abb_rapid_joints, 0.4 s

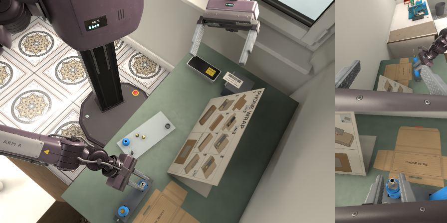R joints 60 56 -96 103 -10 -20 -104, 556 -121 137, 60 44 -66, 59 -81 0, 26. L joints 45 74 -2 136 -64 13 -99, 441 141 566, 58 -69 -42, -81 -43 -41, 110. Torso joints 802. Base. Camera 635 -167 974, -29 30 -91, 53 84 10
T_ROB_R: MoveAbsJ [59.9,55.6,-95.8,102.9,-10.4,-19.5,-103.7], vmax, fine, tool0;
T_ROB_R: g_MoveTo 26.0;
T_ROB_L: MoveAbsJ [45.4,73.7,-1.5,136.2,-63.7,13.1,-99.2], vmax, fine, tool0;
T_ROB_L: g_MoveTo 110.0;
Set_torso [802.1];
Set_base [0.0,0.0,0.0];

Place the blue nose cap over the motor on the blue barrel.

T_ROB_R: MoveAbsJ [54.2,60.9,-98.0,117.5,-2.6,-33.2,-105.9], vmax, fine, tool0;
T_ROB_R: g_MoveTo 45.0;
Set_base [0.1,0.0,0.0];
